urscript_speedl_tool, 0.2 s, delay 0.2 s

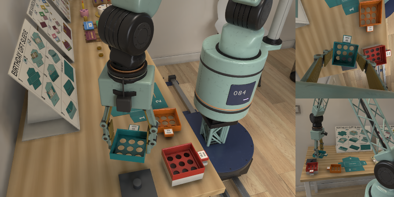R -47 541 474, -1 100 0, 99 1 -13, 95. Camera 1387, 0 62 78, 100 -1 0

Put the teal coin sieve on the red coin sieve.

speedl(in_tool([0.036, 0.158, -0.023, 0.03, -0.01, 1.22]), a=5)
rq_move(130)
